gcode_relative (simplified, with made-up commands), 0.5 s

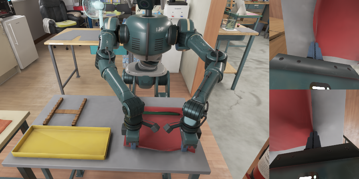R 602 -41 13, -2 0 -100, 100 1 -2, 2. L 599 167 13, -4 1 -100, -100 0 4, 2. Base. Camera 1064 -5 595, -84 -6 -55, -7 100 0

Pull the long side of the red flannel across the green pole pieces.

T1 G91 G1 X-33.3 Y-0.1 Z103.3 A0.1 B-1.0 C0.0 S0.0
T2 G91 G1 X-32.9 Y-0.9 Z101.5 A0.1 B-1.1 C0.0 S0.0
